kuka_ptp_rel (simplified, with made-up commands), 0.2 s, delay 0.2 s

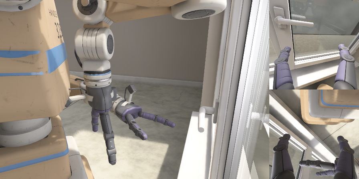R joints 92 -5 -104 139 -84 -12 143, 174 -103 691, 0 0 -100, 0 100 0, 126, tips 0 -74 146, 0 74 147. L joints 9 12 -49 95 -19 -5 112, 335 -102 681, 40 -90 -17, -88 -43 21, 126, tips 0 75 146, 0 -74 147. Torso joints 335. Camera 69 -530 973, 39 86 -33, 91 -42 -1

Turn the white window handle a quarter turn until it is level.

L: PTP_REL {A1 0.03, A2 0.07, A3 0.04, A4 -0.09, A5 -0.05, A6 0.14, A7 0.03}
